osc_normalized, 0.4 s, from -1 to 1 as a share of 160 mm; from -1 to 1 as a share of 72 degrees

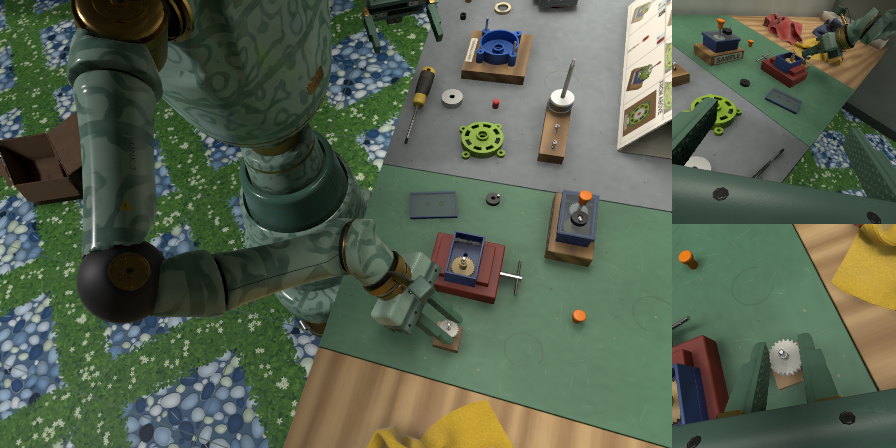R 517 -322 56, 69 -4 -72, -6 -100 -1, 25. L 274 151 161, 57 -79 -23, -79 -61 10, 110. Base. Camera 577 -579 798, -34 41 -84, 89 42 -16

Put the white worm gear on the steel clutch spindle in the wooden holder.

[0.003, -0.002, -0.062, 0.000, 0.000, 0.000, 0.72, 0.000, 0.000, 0.000, 0.000, 0.000, 0.000, -1.00, 0.000, 0.000, 0.000]
